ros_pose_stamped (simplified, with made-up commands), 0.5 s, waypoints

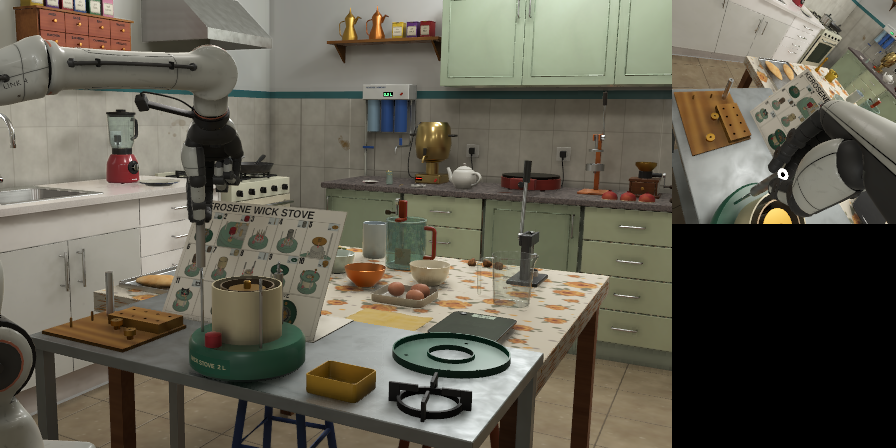R 466 -201 294, 1 3 -100, 98 22 1, 6, tips 21 51 176, 34 76 178, 9 79 177, -15 61 79, -31 60 72. Base. Camera -844 -562 483, 99 8 -15, 8 -100 1
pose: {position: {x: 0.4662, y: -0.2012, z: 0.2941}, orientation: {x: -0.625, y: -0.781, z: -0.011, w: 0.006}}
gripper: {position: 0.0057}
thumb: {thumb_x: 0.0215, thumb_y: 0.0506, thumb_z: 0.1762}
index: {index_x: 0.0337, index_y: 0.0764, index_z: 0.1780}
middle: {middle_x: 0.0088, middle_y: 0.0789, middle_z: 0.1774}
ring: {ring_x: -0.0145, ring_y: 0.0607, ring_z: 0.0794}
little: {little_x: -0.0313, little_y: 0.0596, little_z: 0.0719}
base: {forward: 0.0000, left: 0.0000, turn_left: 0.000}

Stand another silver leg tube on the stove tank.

pose: {position: {x: 0.4693, y: -0.2026, z: 0.2812}, orientation: {x: -0.629, y: -0.778, z: -0.014, w: -0.004}}
gripper: {position: 0.0000}
thumb: {thumb_x: 0.0225, thumb_y: 0.0642, thumb_z: 0.1717}
index: {index_x: 0.0319, index_y: 0.0691, index_z: 0.1752}
middle: {middle_x: 0.0088, middle_y: 0.0729, middle_z: 0.1748}
ring: {ring_x: -0.0149, ring_y: 0.0611, ring_z: 0.0789}
little: {little_x: -0.0307, little_y: 0.0595, little_z: 0.0719}
base: {forward: 0.0001, left: 0.0003, turn_left: 0.000}
